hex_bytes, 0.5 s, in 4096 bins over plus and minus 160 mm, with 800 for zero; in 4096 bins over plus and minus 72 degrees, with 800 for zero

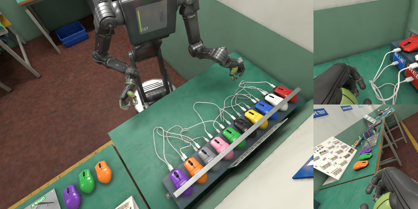R -180 753 394, 48 35 -81, -86 1 -51, 10, tips 18 29 106, 18 64 107, 6 43 74, -10 40 66, -22 39 60. L 437 735 566, 29 87 -40, -81 1 -58, 9, tips 18 -30 106, 18 -64 107, 6 -44 74, -10 -40 67, -22 -39 60. Base. Camera 855, -5 87 48, 100 5 0

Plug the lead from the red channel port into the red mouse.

800800800800800800E5E800800800800800800800800800800800800800800800708A336157418D48EFBF37E889A8027E7772800800800800800800800800800800800800800
